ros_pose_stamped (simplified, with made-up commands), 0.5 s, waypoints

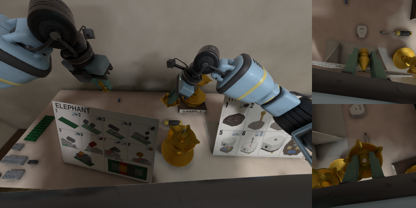R 506 -86 230, 10 43 -90, 98 -21 1, 23. L 484 158 330, 26 -9 -96, -30 -95 0, 25. Base. Head -3 49. Camera 156 -4 598, 66 -3 -75, -5 -100 0
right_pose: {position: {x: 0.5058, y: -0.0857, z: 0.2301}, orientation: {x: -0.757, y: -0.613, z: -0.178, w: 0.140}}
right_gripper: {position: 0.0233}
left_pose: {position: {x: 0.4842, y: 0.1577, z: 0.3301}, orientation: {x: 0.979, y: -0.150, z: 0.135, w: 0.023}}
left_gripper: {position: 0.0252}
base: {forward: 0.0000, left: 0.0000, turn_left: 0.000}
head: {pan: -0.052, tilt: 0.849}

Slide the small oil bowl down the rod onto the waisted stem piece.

right_pose: {position: {x: 0.4122, y: -0.1096, z: 0.2676}, orientation: {x: -0.630, y: -0.743, z: -0.146, w: 0.174}}
right_gripper: {position: 0.0004}
left_pose: {position: {x: 0.4839, y: 0.1577, z: 0.3306}, orientation: {x: 0.979, y: -0.150, z: 0.135, w: 0.023}}
left_gripper: {position: 0.0000}
head: {pan: -0.055, tilt: 0.849}
